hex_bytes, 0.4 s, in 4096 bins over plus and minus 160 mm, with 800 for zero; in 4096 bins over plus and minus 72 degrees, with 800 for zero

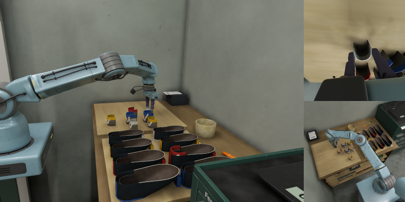R -11 355 1139, 0 100 -1, 56 -1 -83, 39. Camera 416, 1 28 96, 100 -3 0

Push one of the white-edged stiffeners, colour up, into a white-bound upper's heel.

7FE80468380080080089C
